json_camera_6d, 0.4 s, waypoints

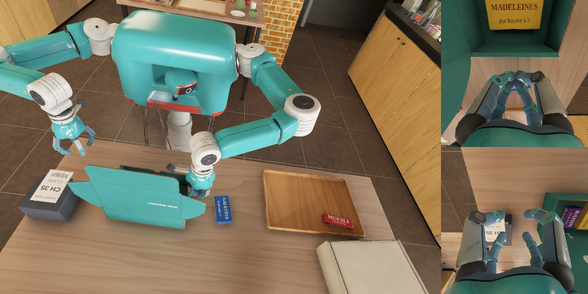R -445 0 739, -13 65 75, 65 63 -42, 46, tips 0 -29 123, 30 0 123, 0 30 123, -29 0 123. L -71 143 755, -15 64 75, -64 -64 43, 5, tips 0 10 123, 6 0 125, 0 -8 125, -7 0 125. Base. Camera 1636, 13 -65 -75
{"right": {"position": [-0.445, 0.000, 0.739], "rotation": [0.748, -0.432, 0.504, 0.650, 0.630, -0.424], "gripper": 0.046, "thumb": [0.000, -0.029, 0.123], "index": [0.030, 0.000, 0.123], "middle": [0.000, 0.030, 0.123], "ring": [-0.029, 0.000, 0.123]}, "left": {"position": [-0.071, 0.143, 0.755], "rotation": [-0.758, 0.415, -0.503, -0.635, -0.644, 0.427], "gripper": 0.005, "thumb": [0.000, 0.010, 0.123], "index": [0.006, 0.000, 0.125], "middle": [0.000, -0.008, 0.125], "ring": [-0.007, 0.000, 0.125]}, "base": [0.000, 0.000, 0.000]}

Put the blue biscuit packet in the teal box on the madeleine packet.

{"right": {"position": [-0.444, 0.000, 0.739], "rotation": [0.746, -0.430, 0.508, 0.652, 0.625, -0.428], "gripper": 0.045, "thumb": [0.000, -0.029, 0.123], "index": [0.029, 0.000, 0.123], "middle": [0.000, 0.029, 0.123], "ring": [-0.029, 0.000, 0.123]}, "left": {"position": [-0.020, 0.154, 0.766], "rotation": [-0.669, 0.495, -0.555, -0.729, -0.584, 0.358], "gripper": 0.028, "thumb": [0.000, 0.022, 0.123], "index": [0.022, 0.000, 0.124], "middle": [0.000, -0.022, 0.123], "ring": [-0.021, 0.000, 0.124]}, "base": [0.001, 0.000, 0.000]}
